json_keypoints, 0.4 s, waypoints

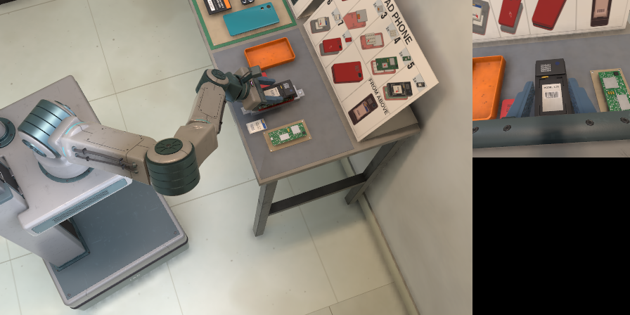R 633 -122 71, 78 -17 -60, -21 -98 0, 49. Base. Camera 158 -659 1397, 20 30 -93, 85 -52 1
{"arm": {"points": [539.3, -101.7, 142.2, 640.6, -88.7, 70.4, 626.0, -155.9, 70.6]}, "base": [0.0, 0.0, 0.000]}

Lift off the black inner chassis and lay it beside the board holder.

{"arm": {"points": [573.6, -246.5, 140.3, 673.9, -237.8, 68.5, 661.1, -296.5, 68.6]}, "base": [0.2, 0.0, 0.000]}
